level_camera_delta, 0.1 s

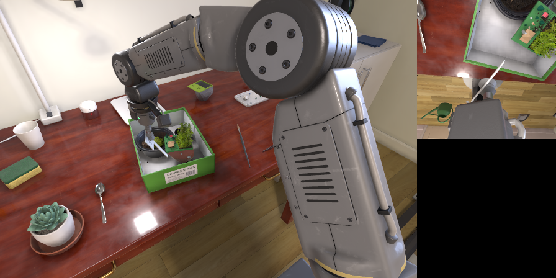R -150 409 481, 0 100 0, 59 0 81, 40. Base. Camera 582, 1 65 76, 100 -1 0

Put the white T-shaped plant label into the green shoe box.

B500500500
